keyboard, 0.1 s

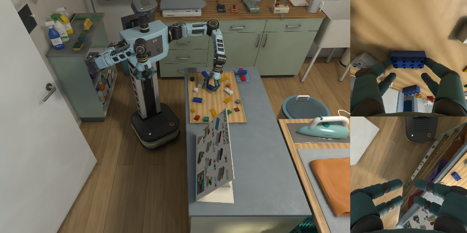R -204 891 1105, 0 100 0, 86 0 50, 19, tips 19 -18 109, 19 17 109, -19 17 109, -19 -17 109. L 229 1143 1300, -25 94 -23, 70 0 -72, 60, tips 18 38 132, 19 -38 131, -19 -35 131, -19 36 131. Base. Camera 2037, -2 75 67, 100 3 0

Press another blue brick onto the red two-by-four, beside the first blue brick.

L> x15 thumb 0 8 -1 index 0 -9 0 middle 0 -4 0 ring 0 4 0
